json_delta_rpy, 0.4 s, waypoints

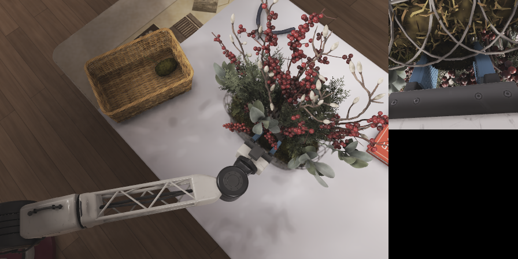R 1304 -623 179, 99 13 -10, -13 99 0, 52. Camera 974 -725 1124, 18 28 -94, 75 -66 -5

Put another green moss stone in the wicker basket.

{"arm": {"position": {"x": -9.1, "y": -1.7, "z": -0.5}, "rotation": {"roll": 0.1, "pitch": 0.2, "yaw": 0.1}, "grip": 0.45}}
